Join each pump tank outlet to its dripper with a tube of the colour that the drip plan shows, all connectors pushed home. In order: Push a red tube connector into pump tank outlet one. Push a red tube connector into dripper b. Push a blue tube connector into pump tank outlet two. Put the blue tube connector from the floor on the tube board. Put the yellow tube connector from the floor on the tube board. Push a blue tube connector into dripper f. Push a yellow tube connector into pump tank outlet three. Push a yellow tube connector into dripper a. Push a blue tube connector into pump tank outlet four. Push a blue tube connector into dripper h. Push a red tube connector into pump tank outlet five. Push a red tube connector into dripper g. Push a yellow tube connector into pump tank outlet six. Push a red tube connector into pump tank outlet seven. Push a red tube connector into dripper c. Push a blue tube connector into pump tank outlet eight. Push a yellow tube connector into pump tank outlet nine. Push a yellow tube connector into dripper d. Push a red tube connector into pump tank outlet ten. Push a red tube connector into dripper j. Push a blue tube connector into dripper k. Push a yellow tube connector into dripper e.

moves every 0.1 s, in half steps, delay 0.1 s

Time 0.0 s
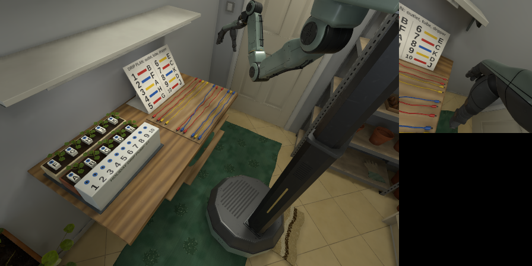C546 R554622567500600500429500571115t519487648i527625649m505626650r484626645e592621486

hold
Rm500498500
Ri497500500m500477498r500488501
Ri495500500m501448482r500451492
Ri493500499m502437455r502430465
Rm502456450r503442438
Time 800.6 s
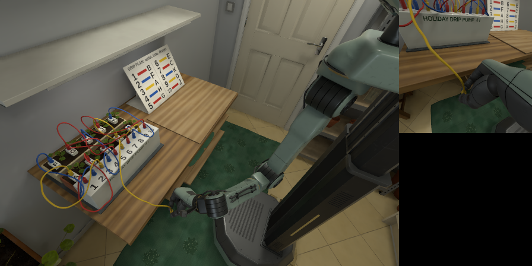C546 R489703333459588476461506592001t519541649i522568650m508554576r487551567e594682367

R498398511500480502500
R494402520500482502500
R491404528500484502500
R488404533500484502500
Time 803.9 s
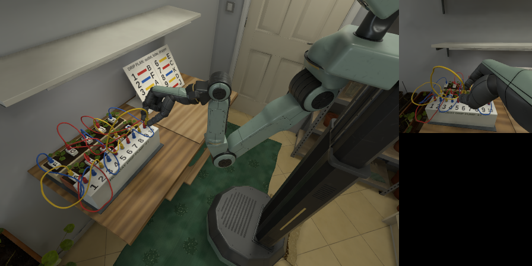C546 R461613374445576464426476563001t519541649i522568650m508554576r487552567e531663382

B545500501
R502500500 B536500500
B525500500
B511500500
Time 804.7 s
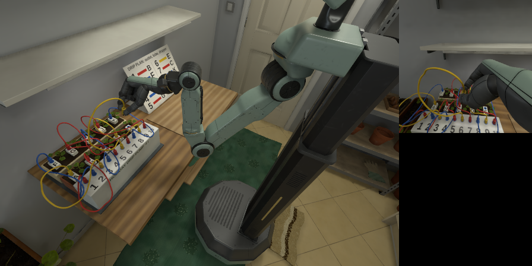C546 R444612382445576464426476562001t519541649i522568650m508554576r487552567e516663390

hold
hold
hold
R496514531503504495500
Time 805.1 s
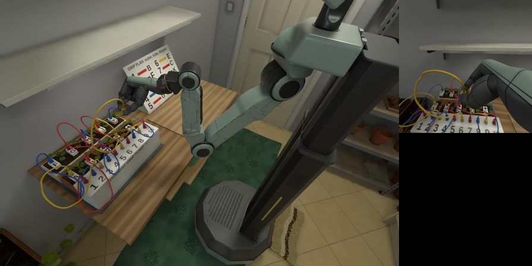C546 R443613383446576464426476562001t519541649i522568650m508554576r487552567e516663390

R489532566506508491500
R487538578506508489500
R489536576503508487500
R490536571500504488500
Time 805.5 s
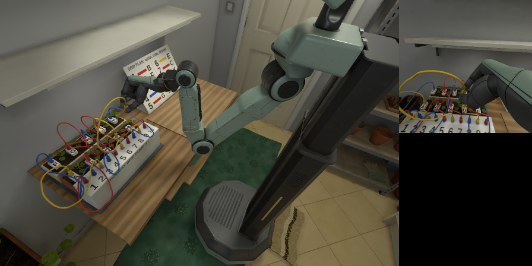C546 R442619396450581469427479565001t519541649i522568650m508554576r487552567e518665399

R490540569498498488500
R489542567495498487500
R491542565495498485500
R492542561495494485500
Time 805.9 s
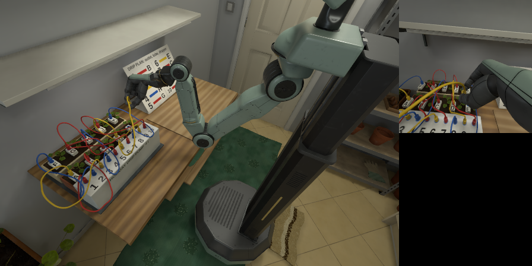C546 R440629411458585467425489565001t519541649i522568650m508554576r487552567e520666410

R491542557493492485500
R493544555494494489500
R494546552496496493500
R496548550
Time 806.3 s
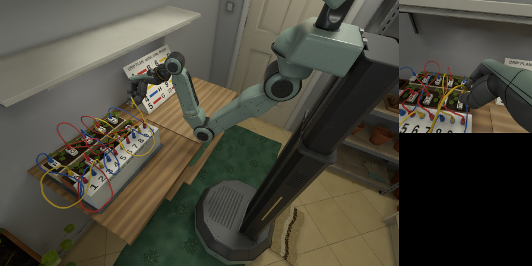C546 R438639424469587461421500562001t519541649i522568650m508554576r487552567e523666418

R497544544
R499526527
hold
hold
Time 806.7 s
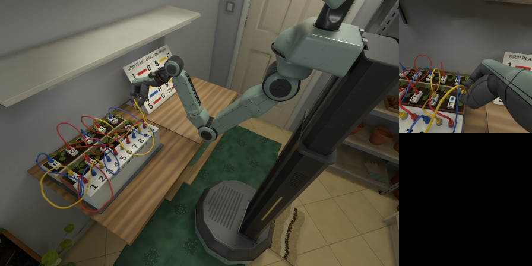C546 R438646432470587460421500561001t519541649i522568650m508554576r487552567e528669420

R500500498
hold
hold
hold
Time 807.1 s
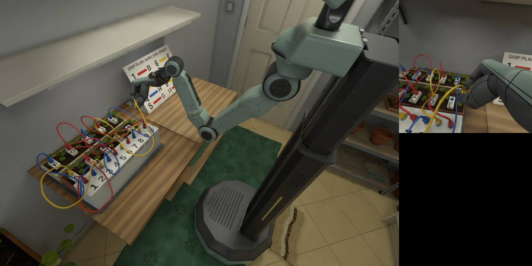C546 R438646432470587461421500561001t519541649i522568650m508554576r487552567e528669420

hold
hold
hold
R477504486498500500500
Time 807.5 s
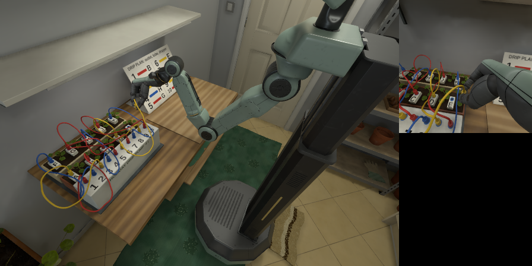C546 R438646432470587461421500561001t519541649i522568650m508554576r487552567e528669420

R456508472494500501500
R450512465494500501500
R453518469496502501500
R467530480496502501500t504515495
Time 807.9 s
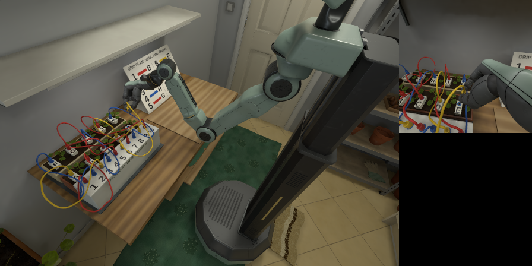C546 R428649425469585458421502561001t519541649i522568650m508554576r487552567e524667416

R484540491
R496548501
R500550502
R502550502
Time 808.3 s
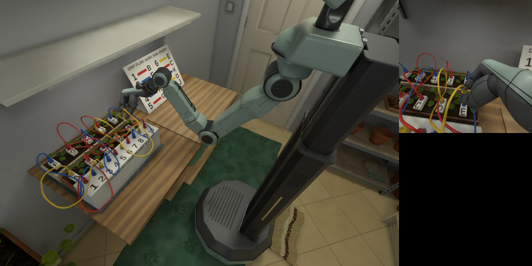C546 R425659424469585457421503561001t520541648i522568650m508554576r487552567e529671414

R502546502
R500532502t501514496
R500516500
R500506500
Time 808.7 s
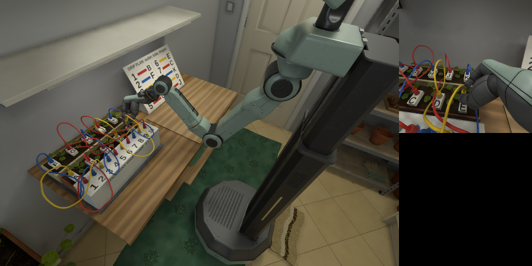C546 R426666424469585457421503562001t519541649i522568650m508554576r487552567e534673413

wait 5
R500498500
hold
hold
hold
R502506498
R502514498
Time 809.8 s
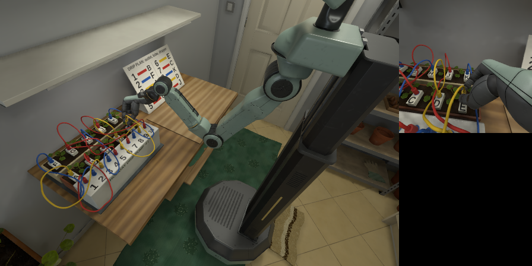C546 R426667424469585457421502562001t519541649i522568650m508554576r487552567e534673413

hold
R500504500
hold
hold
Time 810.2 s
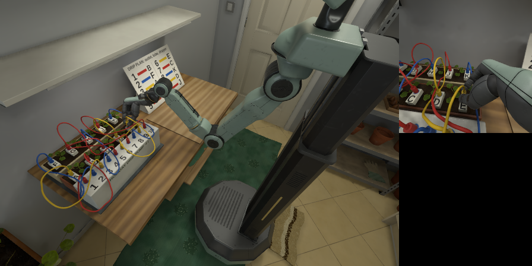C546 R426668424469585457421502562001t519541649i522568650m508554576r487552567e535674412

R500502500t502517495i503483494
R502504500t502519494i503481493
hold
R500504500t503520494
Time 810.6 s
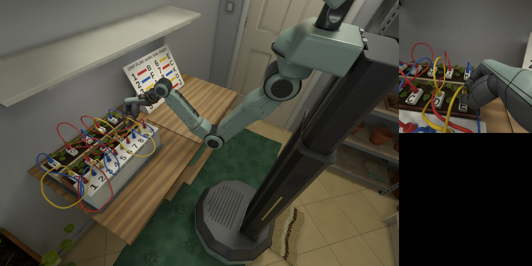C546 R426669424469585457421502562000t518541649i522567650m508554576r487552567e535674412

R500506500i503481493
R500506500500500498500
hold
Rt503520493i504480492
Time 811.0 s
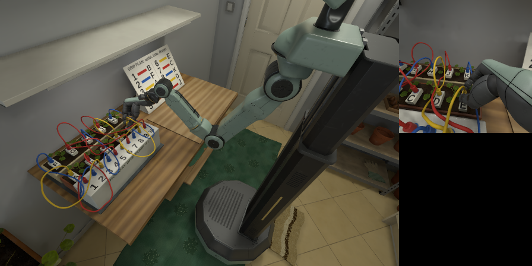C546 R426669424469585457421503562000t519542649i522568650m508554576r487552567e535674412

hold
hold
R500506502
R500510502498500500500t504531487i504469485m500500501r500500501
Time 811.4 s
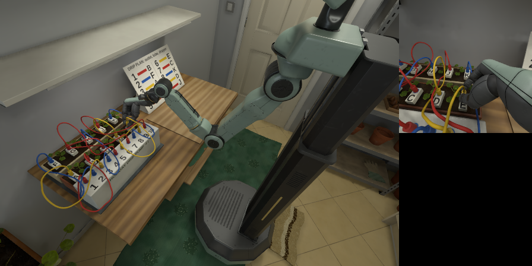C546 R426669424469585457421503562000t519542649i524567650m508554576r487552567e535674412

R500516502t506543478i506457475
R500522500500500498500t507544477i508457474
R502530500499500496500
R502540502499500494500m500500499r500500499
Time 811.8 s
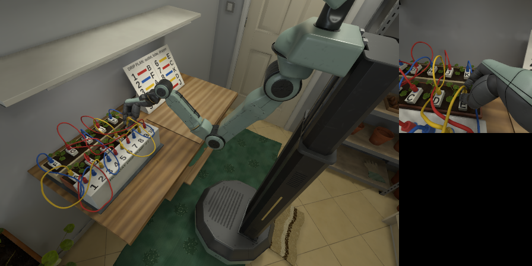C546 R426670424469584456421503561000t518544648i523567650m508554576r487552568e536675412

R502540502i509456474
R502530502
R500516502501500496500
R498504502500500500500
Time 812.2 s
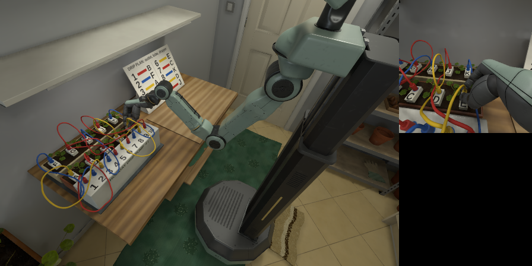C546 R426672424469584455421504561000t518544648i523568650m508554576r487552567e536675412

R498502502
R501502504
hold
hold
R501498504t507538482i508460478
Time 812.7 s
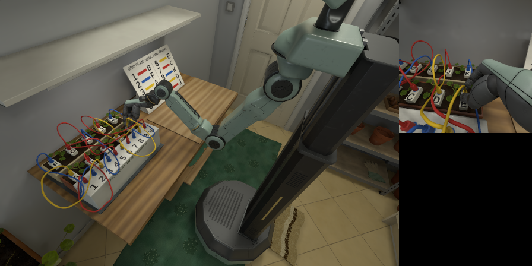C546 R426671423469584455421503561000t517544648i522567650m508554575r487552567e536675412

R501492504t506535485i507464482
R499492504500500502500t506532487i506466484
Rt506531488i506467485
Rt506531488i506469486
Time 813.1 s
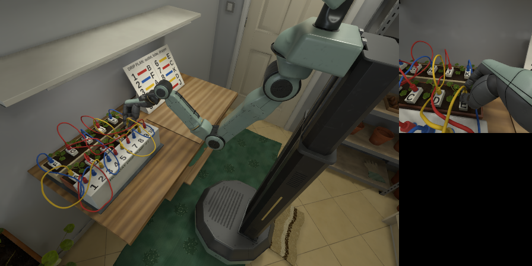C546 R426671424469584455421503561000t517542648i522567651m508554575r487552567e536675412

Rt506530488
Rt506529489i506470487
R500496502t505523492i504478491m500500502r500499503
R500498500t504511497i502491496m500499508r500499506
Rt503500500i500504499m500499512r500496509
Rt503495500i499509499r500497508
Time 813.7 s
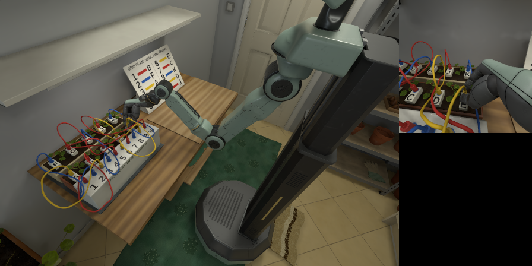C546 R426671424468584455421503561000t517542649i522569650m508552583r487549574e537675412

Rt503493500i498510499m500500506r500499506
Rt502493500i498509500
Rt500497500i499507500m500500502
R500498502i499505500
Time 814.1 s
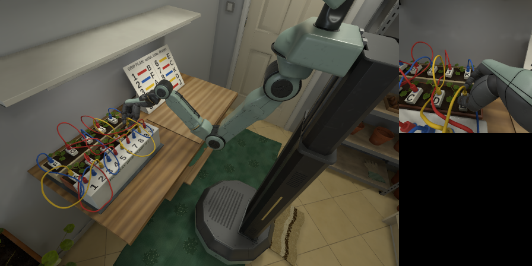C546 R426671424468584455421503561012t520534649i521578649m508553590r487548579e536675412

R508486511t499501500
R517474521m499499500
R519460523t500501500
R518450519i499501501
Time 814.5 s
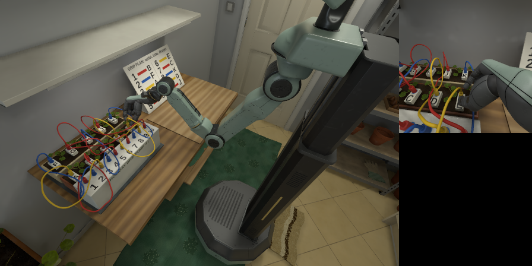C546 R429665427468584455421502561012t519535649i520579649m508553591r487548579e535674414

R521444514m500499499
R528440509i500499501
R543440499m500500499
R557442490i500497500
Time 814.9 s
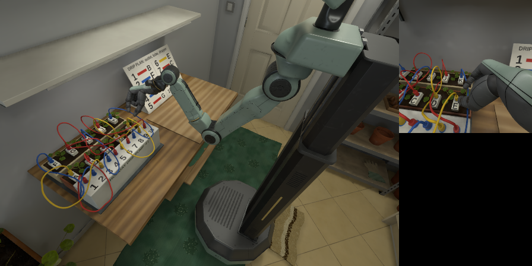C546 R435652429468584456421502562011t519536649i520579651m508552590r487548579e532671418

R564442483
R562448481
R538470488
hold
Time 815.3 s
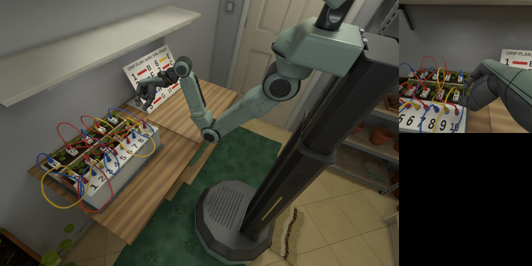C546 R447642426467584456421502562010t519536649i520577650m508552589r487548579e531671419

R500500500
hold
R505498497t500499500i500501500
R539486490502500508500t500495500i500504500
